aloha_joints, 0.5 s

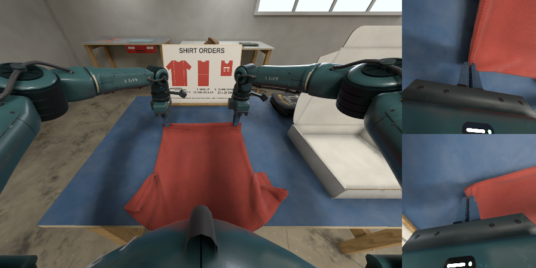R joints 103 18 -116 59 -68 78 -55, 597 -155 60, 0 0 -100, -100 0 0, 4. L joints 101 19 -114 59 -69 79 -54, 595 154 55, -1 0 -100, -100 0 1, 3. Torso joints 291. Base. Head 0 42. Camera 113 0 426, 74 0 -67, 0 -100 0
[1.766, 0.324, -1.994, 1.021, -1.212, 1.376, -0.947, 0.03, 1.792, 0.319, -2.031, 1.024, -1.186, 1.361, -0.959, 0.04, 0.291, 0.000, 0.000, 0.000, 0.001, 0.733]

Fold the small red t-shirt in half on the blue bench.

[1.732, 0.290, -1.992, 0.943, -1.215, 1.371, -0.984, 0.01, 1.755, 0.284, -2.028, 0.940, -1.188, 1.358, -0.999, 0.02, 0.291, 0.000, 0.000, 0.000, 0.001, 0.734]
